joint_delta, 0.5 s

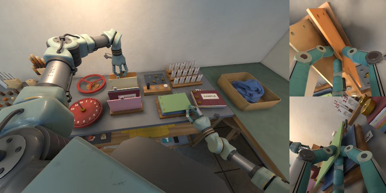R joints 42 33 -83 83 -102 -29 -8, 586 -23 57, 68 73 2, -2 4 -100, 0, tips 0 -9 146, 5 4 146, -5 5 144. L joints 94 49 -108 56 -108 95 14, 583 480 141, 0 0 -100, 80 60 0, 19, tips 0 18 147, 15 -8 146, -15 -9 147. Torso joints 351. Base. Head 28 48. Camera 96 38 623, 58 31 -75, 46 -89 0

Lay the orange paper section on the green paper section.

R500498501498497504481535t500527481i470481470m530480472 L500499499498500502498491t500495500i496502500m504503500 B500500500 E500500
